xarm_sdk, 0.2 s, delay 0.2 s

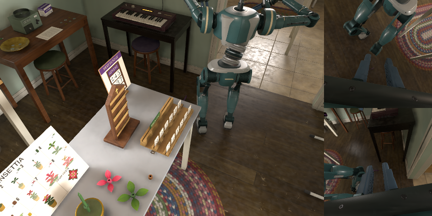R 376 -201 1021, 15 81 -57, 98 -18 1, 20. L 390 187 995, -59 -24 -77, -52 85 13, 31. Base. Camera -1598 408 1893, 68 5 -73, 7 -100 0
right.set_servo_cartesian([375.8, -201.3, 1020.9, 179.3, -55.3, 80.1])
right.set_gripper_position(153)
left.set_servo_cartesian([389.8, 187.1, 995.1, 170.6, -38.5, -142.8])
left.set_gripper_position(237)
base.move(0.0, 0.0, 0.0)

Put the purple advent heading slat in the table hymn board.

right.set_servo_cartesian([375.0, -200.9, 1021.4, 179.2, -55.3, 80.2])
left.set_servo_cartesian([388.9, 187.7, 995.3, 170.8, -38.4, -142.8])
base.move(58.4, -13.7, -7.5)
